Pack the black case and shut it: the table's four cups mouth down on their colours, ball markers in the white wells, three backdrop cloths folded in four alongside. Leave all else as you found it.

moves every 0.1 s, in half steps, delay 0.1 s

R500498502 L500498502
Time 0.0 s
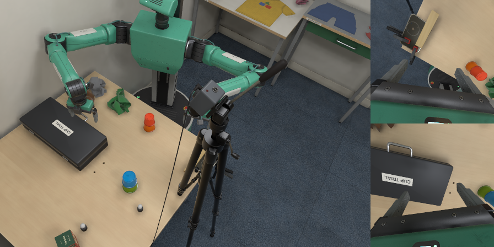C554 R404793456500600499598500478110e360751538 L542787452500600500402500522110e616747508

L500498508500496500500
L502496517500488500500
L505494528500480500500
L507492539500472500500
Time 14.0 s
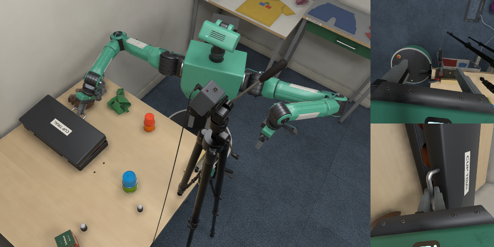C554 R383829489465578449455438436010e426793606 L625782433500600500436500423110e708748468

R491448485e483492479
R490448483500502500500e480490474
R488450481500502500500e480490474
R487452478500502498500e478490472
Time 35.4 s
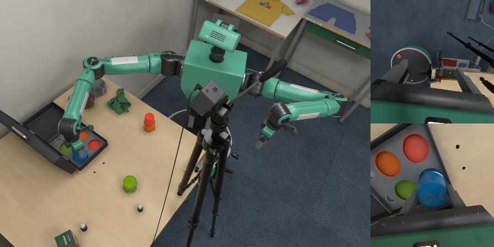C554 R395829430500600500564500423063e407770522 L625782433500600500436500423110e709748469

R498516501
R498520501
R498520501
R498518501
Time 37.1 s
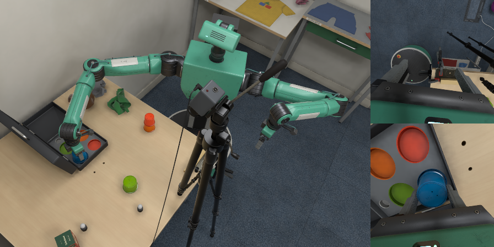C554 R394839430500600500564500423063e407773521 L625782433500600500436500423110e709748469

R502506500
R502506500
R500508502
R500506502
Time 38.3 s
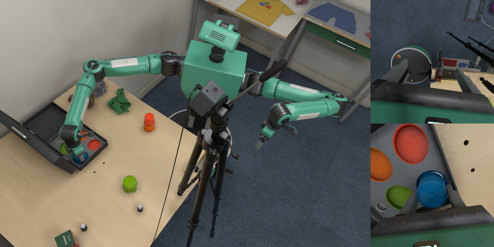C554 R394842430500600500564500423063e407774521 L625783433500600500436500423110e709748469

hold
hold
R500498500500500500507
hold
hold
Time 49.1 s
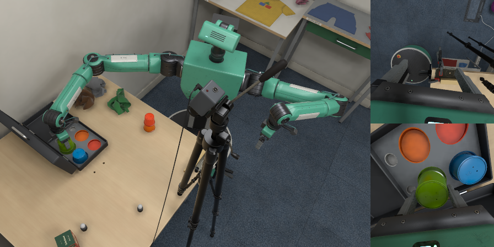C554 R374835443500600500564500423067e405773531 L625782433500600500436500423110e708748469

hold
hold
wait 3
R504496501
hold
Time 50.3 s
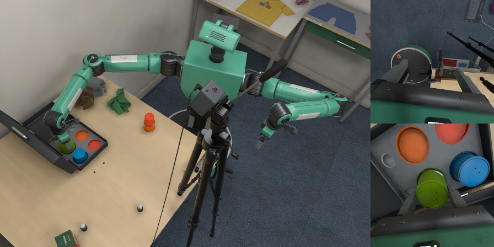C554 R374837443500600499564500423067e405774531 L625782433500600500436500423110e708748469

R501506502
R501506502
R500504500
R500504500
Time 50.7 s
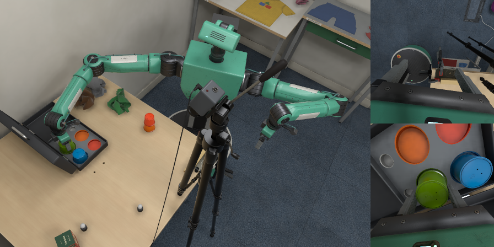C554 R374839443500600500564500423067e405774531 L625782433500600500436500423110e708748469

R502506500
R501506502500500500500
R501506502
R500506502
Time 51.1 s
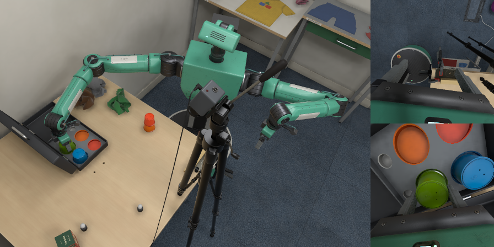C554 R374840443500600500564500423067e405774531 L625782433500600500436500423110e708748469

R502506500
R501506502
R501504502
R502498500
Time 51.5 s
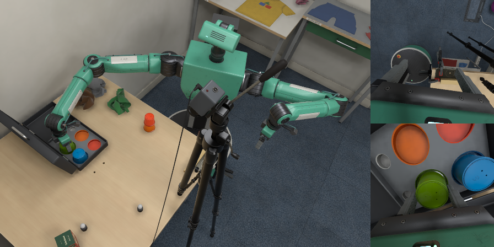C554 R374841443500600500564500423067e405775530 L625782433500600500436500423110e708748469

hold
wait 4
R500498502500500500508
hold
hold
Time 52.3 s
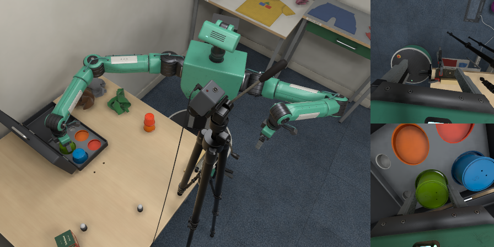C554 R374842443500600500564500423075e405775530 L625782433500600500436500423110e708748469

hold
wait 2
R502474500
R502452500
R502440500
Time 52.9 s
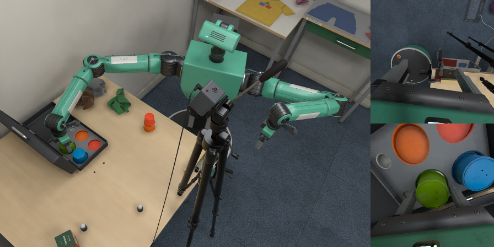C554 R374839443500600500564500423075e405774531 L625782433500600500436500423110e708748469

R503446503
R501464502
hold
R502498500
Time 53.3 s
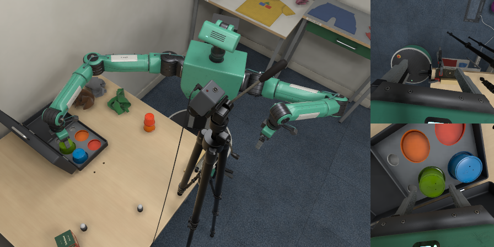C554 R374830443500600500564500423075e405772531 L625782433500600500436500423110e708748469

hold
hold
hold
R520490509500502500500
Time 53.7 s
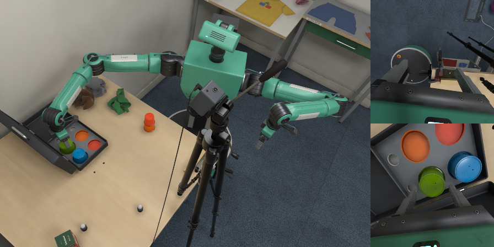C554 R374830443500600500564500423075e405772531 L625782433500600500436500423110e708748469

R541480517500506502500
R564468524500510502500
R581462531500514500500
R589460533500514500500
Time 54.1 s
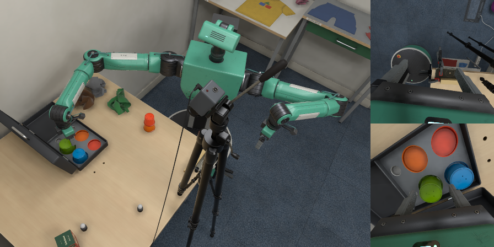C554 R386825447499600500559500419075e404772539 L625782433500600500436500423110e708748469

R589462533500514500500
R589470533500514498500
R591474531500514498500
R594482530500512498500
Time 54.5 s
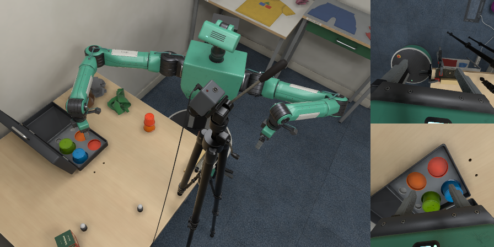C554 R405819454499600500551500414075e404772547 L625782433500600500436500423110e708748469

R594490530500512498500
R597494531500510498500
R597496531500510498500
R598496529500510500500
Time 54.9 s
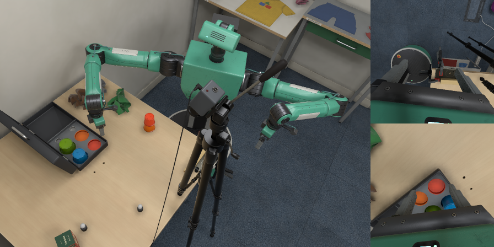C554 R424817460499600500544500410075e404773550 L625782433500600500436500423110e708748469

R596496528500510500500e502492492
R598496529500510498500e501492488
R598496529500510498500e500492484
R596498530500510498500e499496479
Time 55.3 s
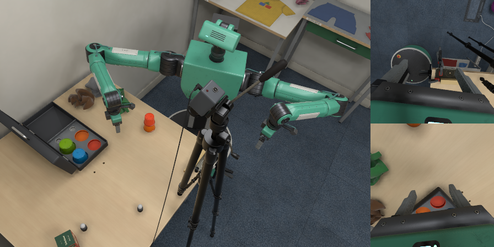C554 R444817465499600500537500407075e404771549 L625783433500600500436500423110e708748469

R596498530500512498500e501492469
R596498530500512498500e501492463
R594498528500510500500e501490455
R579496524500508500500e503490455
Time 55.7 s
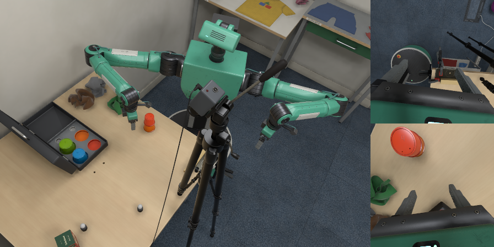C554 R464817471499600500529500404075e404770542 L625783433500600500436500423110e708748469

R559496519500506498500e505488462
R532498512
R511500505
hold
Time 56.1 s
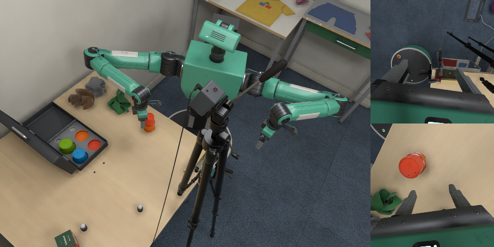C554 R472817474500600500527500404075e405768537 L625782433500600500436500423110e708748469

hold
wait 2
B496502500
B485506500
B471512500
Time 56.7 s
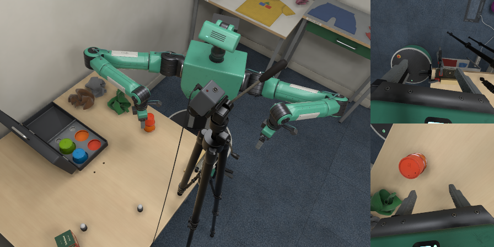C554 R472817474500600500527500404075e406768540 L625783433500600500436500423110e710748471

B463516500
B464516500
B475510500
hold
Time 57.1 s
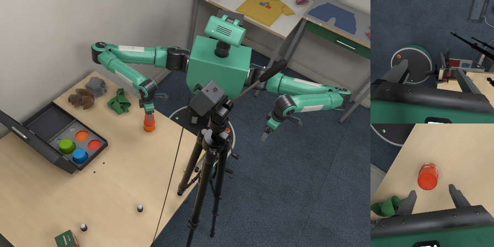C554 R482816488499600499527500404075e415768552 L635782448500600499436499423110e719748483

hold
hold
hold
hold
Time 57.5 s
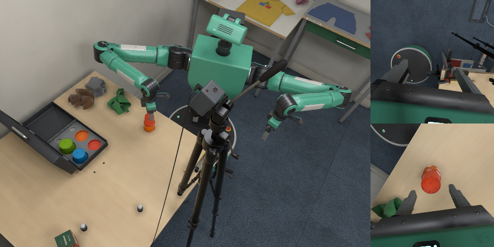C554 R481817487500600500527500404075e415768552 L634783446500600500436501423110e718748483

hold
hold
hold
hold
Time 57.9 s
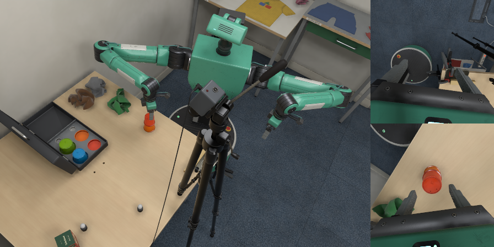C554 R482817488500600500527500404075e415768552 L635783447500600500436500423110e719748483

hold
R501508502
R500518502500500500497
R500528502
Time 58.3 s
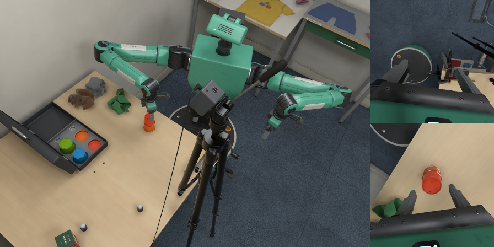C554 R482819488500600500527500404074e415769552 L635783447500600500436500423110e719748483

R500534502
R500538502500500500497
R500538502
R500532502
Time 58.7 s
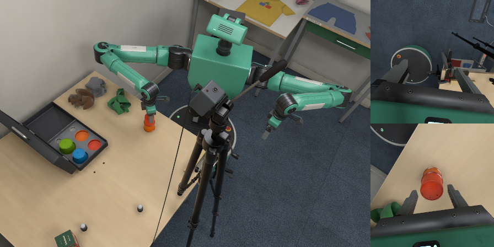C554 R482827488500600501527501404069e415771552 L635783447500600500436500423110e719748483

R501524502498502500500
hold
hold
R500498502
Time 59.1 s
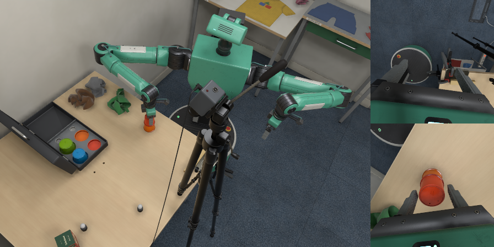C554 R482830488500600500526500403069e414772552 L635783447500600500436500423110e719748483

hold
hold
hold
R500500502
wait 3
R500498500500500500497
hold
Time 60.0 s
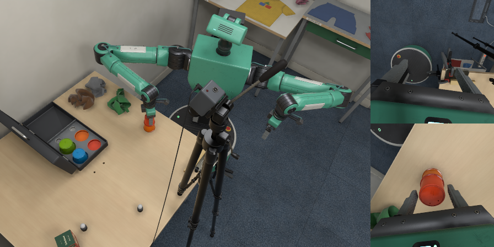C554 R482830488500600500526500403067e414772553 L635783447500600500436500423110e718748483

R501498502500500500497
R501500502
R500500502500500500497
hold
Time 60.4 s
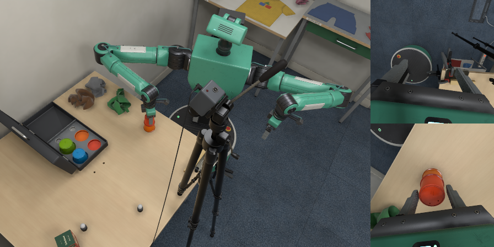C554 R482830488500600500526500403060e414772552 L635783447500600500436500423110e718748483

R500498502500500500497
hold
R502498500500500500497
hold
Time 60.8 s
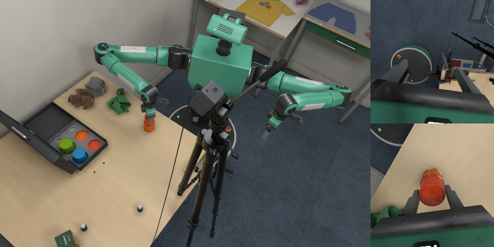C554 R481830488500600500526500403055e414772552 L635783447500600500436500423110e718748483

R501498502500500500497
R500498502
hold
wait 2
R501488502
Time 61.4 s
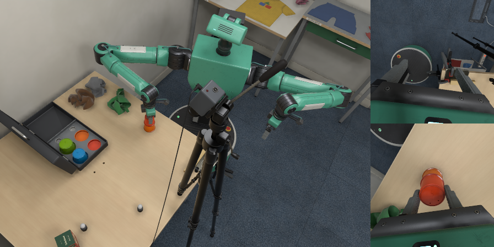C554 R481830488500600500526500403054e414772552 L635783447500600500436500423110e718748483

R501478502
R498468500
R491466496
R466474481
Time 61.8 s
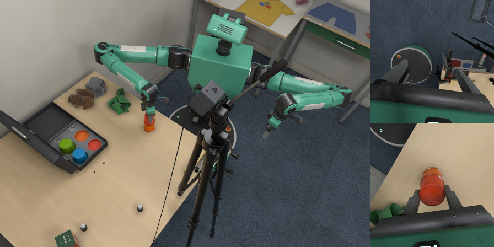C554 R481825488500600500526500403054e414771553 L635783447500600500436500423110e718748483

R440486468
R421496460
R416500458
R416502458
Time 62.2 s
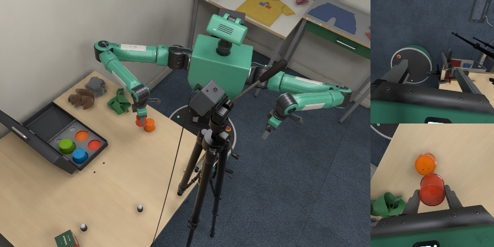C554 R466823480501600500526500403054e414772557 L635782447500600500436500423110e719748483

R416502458e501496504
R414502456
R416500456
R414502456
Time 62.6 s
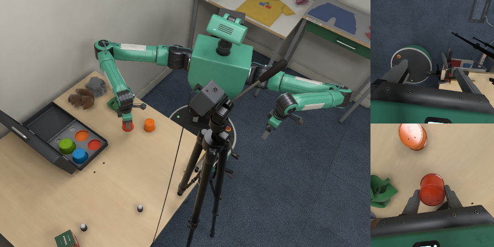C554 R448824470501600500526500403054e414771557 L635783447500600500436500423110e719748483

R414502456
R414502456
R418500457
R418500457
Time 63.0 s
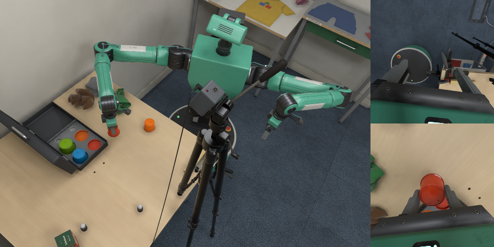C554 R430824461501600500526500403054e414772553 L635782447500600500436500423110e719748483

R416502456e504492466
R416504456
R423504460
R444514469
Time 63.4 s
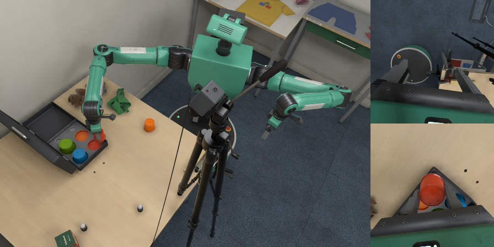C554 R413826452501600501526500403054e415771545 L635782447500600500436500423110e719748483

R468526482
R487536495
R498540500
R502534500
